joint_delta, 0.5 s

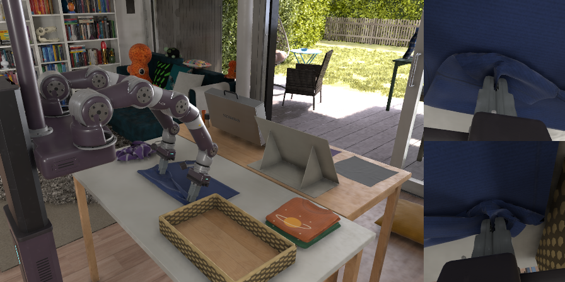R joints -2 81 21 49 0 53 2, 434 -172 831, -42 -1 -91, 1 -100 1, 4. L joints -8 86 10 53 0 46 8, 474 133 826, -28 4 -96, 0 -100 -4, 4. Torso joints 877. Base. Camera -280 -1199 1602, 58 72 -38, 78 -63 0

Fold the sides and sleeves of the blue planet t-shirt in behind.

R500475516523499482501499 L498445527556501466501496 B500500500
